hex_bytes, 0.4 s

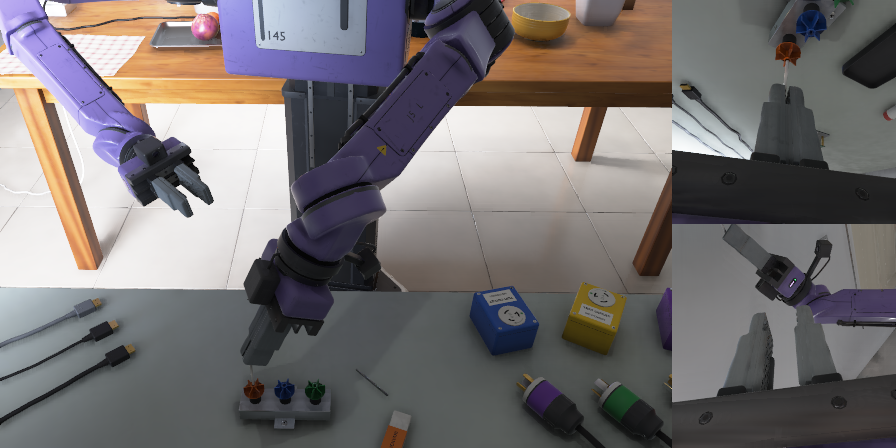R -189 465 643, 66 -3 -75, 74 -17 65, 22. L -87 523 435, -43 89 -16, 34 0 -94, 2. Camera 1426, 0 62 79, 100 0 0

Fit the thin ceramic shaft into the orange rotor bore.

800800800800800800C44812803829800800800F88
